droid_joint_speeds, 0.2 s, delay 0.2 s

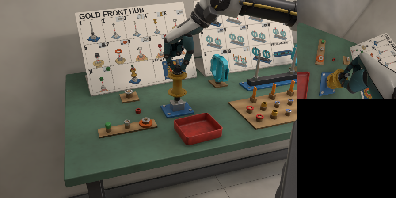R joints 2 57 107 58 -64 0, 457 -429 150, 0 0 -100, 97 25 0, 5, tips 15 32 124, 16 60 125, 7 44 66, -10 41 58, -21 40 52. Torso joints 457. Base. Camera 164 245 458, 44 -75 -50, -87 -49 -4

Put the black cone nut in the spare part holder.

[0.04, 0.28, 0.15, 0.19, -0.04, 0.19, 1.00, 0.000, 0.000, 0.000, 0.000, 0.000, 0.000, 0.000, 0.000, 0.000, 0.000, 0.000, 0.000, 0.000, 0.000, 0.000, 0.000, 0.000, 0.000, 0.00]
